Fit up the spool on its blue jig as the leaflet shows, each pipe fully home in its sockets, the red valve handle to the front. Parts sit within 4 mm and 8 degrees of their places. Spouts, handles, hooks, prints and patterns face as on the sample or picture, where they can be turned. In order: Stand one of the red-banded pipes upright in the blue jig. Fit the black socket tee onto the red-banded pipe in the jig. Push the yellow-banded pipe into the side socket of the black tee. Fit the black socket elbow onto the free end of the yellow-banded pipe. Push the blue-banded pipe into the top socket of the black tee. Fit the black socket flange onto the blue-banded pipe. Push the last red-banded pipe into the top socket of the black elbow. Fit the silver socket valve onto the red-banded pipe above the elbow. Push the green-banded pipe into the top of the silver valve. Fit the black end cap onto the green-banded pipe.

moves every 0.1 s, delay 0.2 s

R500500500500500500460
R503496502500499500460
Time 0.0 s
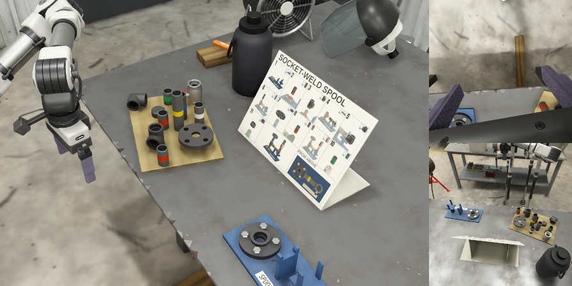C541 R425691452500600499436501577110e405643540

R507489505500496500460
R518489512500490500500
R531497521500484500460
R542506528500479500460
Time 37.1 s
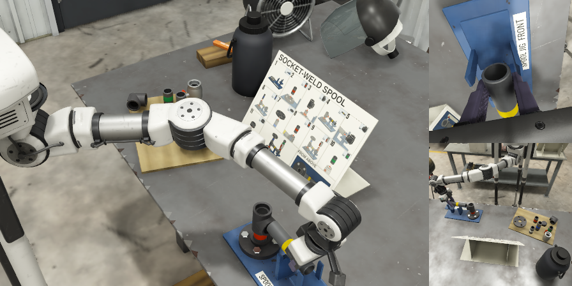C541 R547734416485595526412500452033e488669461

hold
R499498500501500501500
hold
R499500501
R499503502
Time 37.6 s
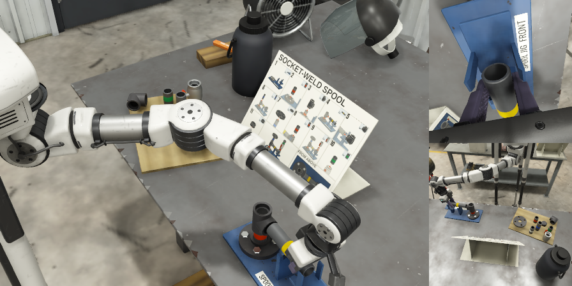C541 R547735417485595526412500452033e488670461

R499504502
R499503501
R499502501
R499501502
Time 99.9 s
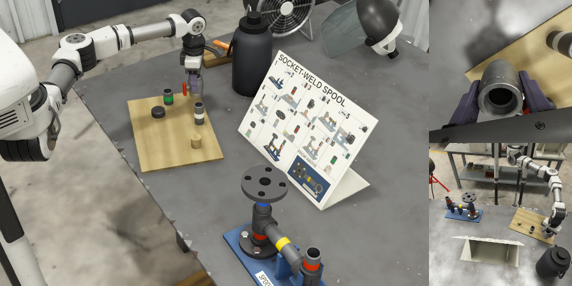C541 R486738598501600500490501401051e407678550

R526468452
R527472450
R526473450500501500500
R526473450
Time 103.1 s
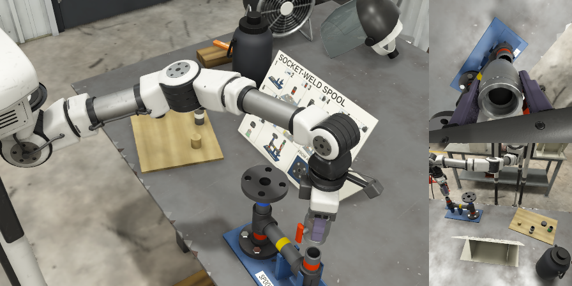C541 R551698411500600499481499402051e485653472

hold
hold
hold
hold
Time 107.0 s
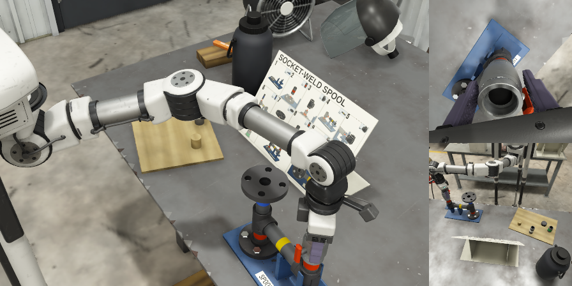C541 R551709410501600499481500402061e486659473

R495458509
R489456522
R482462537
R477479550
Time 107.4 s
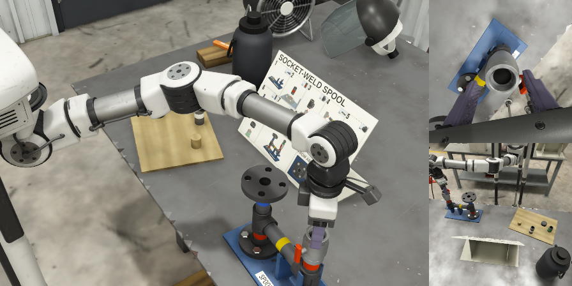C541 R550696411501600499481500402061e484652473

R474496556
R473506558
R472510558
R472511558
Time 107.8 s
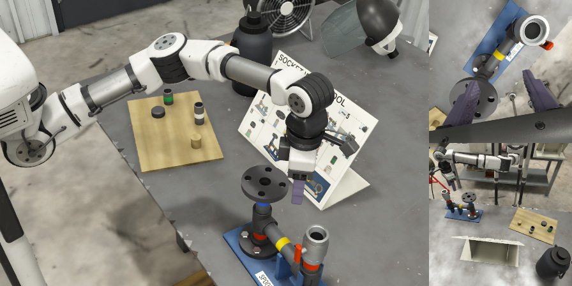C541 R541686431502600500481500402061e477646493

R472511558
R472512558500499501500
R473512557e461511542
R473512557e460513538
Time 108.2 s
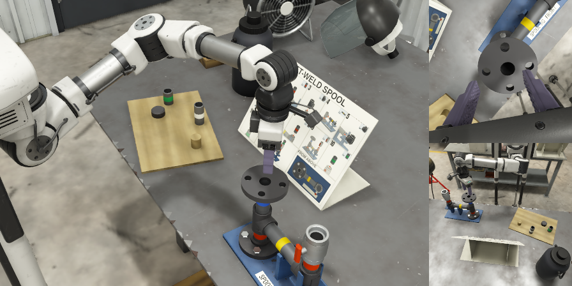C541 R529690456502600499481500402061e462647517

R472512557
R472512557
R473512557
R473513557
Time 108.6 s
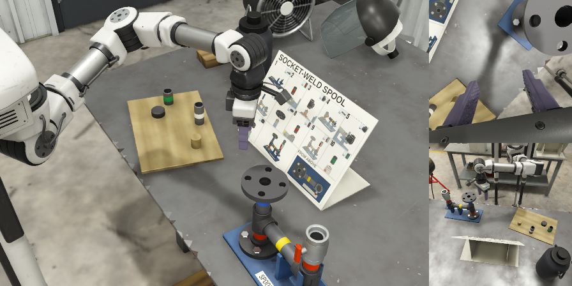C541 R517696481501600499482500402061e444652534

R473513557
R473513557
R473514556
R473514556
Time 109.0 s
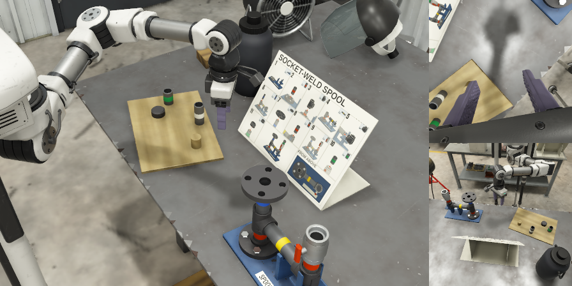C541 R505701507501600499482499402061e424657545

R473514556e462515507
R473515556
R474515556
R474515556
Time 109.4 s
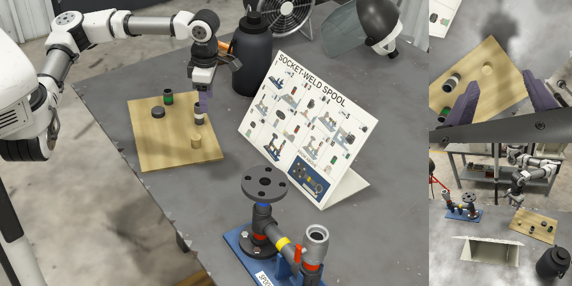C541 R494707532501600499482500402061e405663549

R473516556
R473516556501499500500
R473516556
R474516556
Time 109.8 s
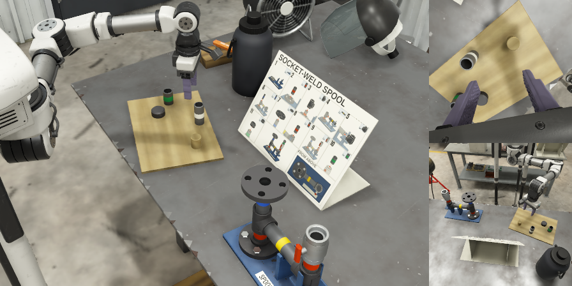C541 R482714556501600499482500402061e392668550

R474517555
R474522553
R477528549
R482534538
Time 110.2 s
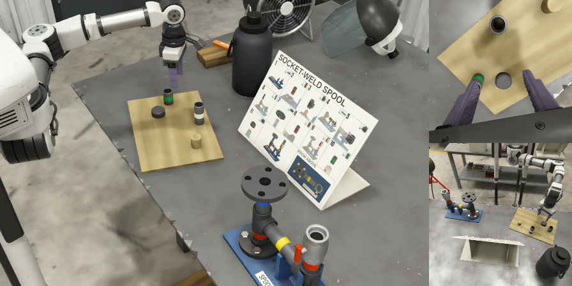C541 R470721581501600500482500402061e385672550

R489536526
R495531514
R499522505
R500512501
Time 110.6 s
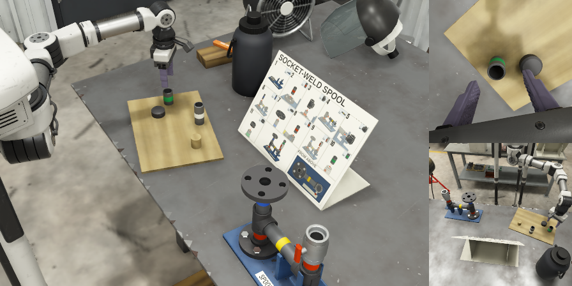C541 R462733597501600500483500402061e385678550

hold
hold
hold
hold
R500505499499500500487e501506500
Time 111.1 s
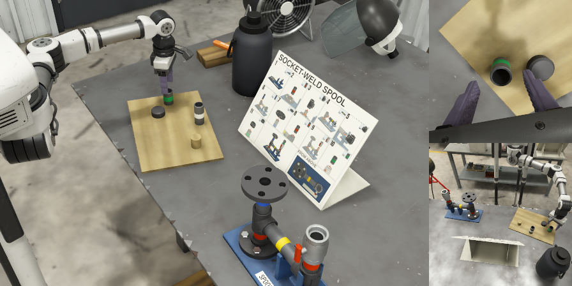C541 R462742600501600501482501402061e385681550

R499512499e501509500
R500516500e501511499
R500516500e500508499
R500516500e500507499
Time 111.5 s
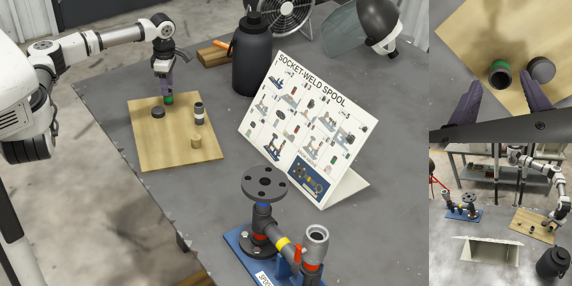C541 R461745600501600500482500402048e385683549

R499514500
R500507500
R500502500
hold
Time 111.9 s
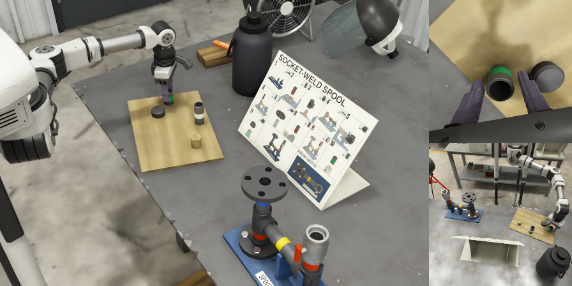C541 R461751599501600500482500402048e386687549

hold
R500500500500500500460
R500500500500500500460
R500500500500500500460
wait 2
R500500500500500500466
hold
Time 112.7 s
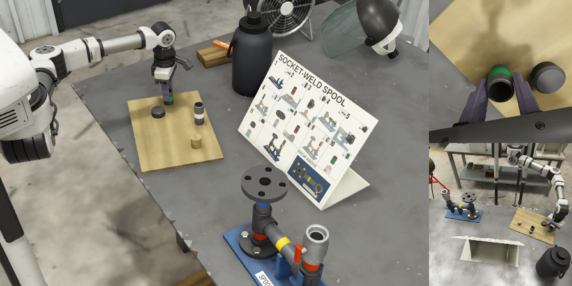C541 R461751600501600500482500402032e386687549

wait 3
R501490499
R501480497
R504469491
R509462482
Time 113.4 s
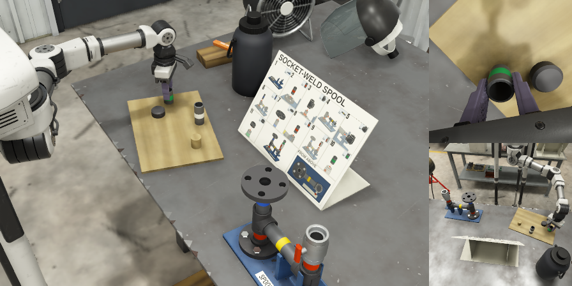C541 R462749599501600500482500402032e386686549

R516460469
R520465457
R523471451
R525476448
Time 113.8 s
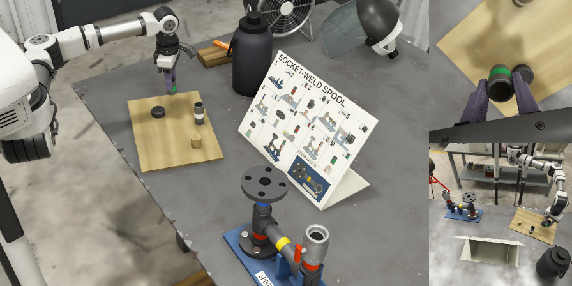C541 R467733589501600500482500402032e384679549

R526479446e514494502
R527480446
R526480446
R526480446
